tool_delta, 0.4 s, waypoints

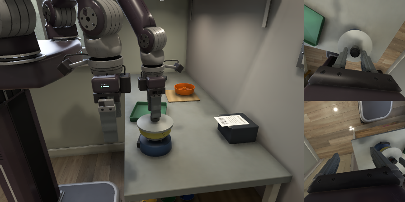R -94 230 391, 0 100 0, -8 0 100, 94. L 1 291 572, 1 100 0, 23 0 -97, 42. Base. Camera 437, -1 41 91, 100 2 0

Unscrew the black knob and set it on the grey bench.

R500500500 L500500500500499499475
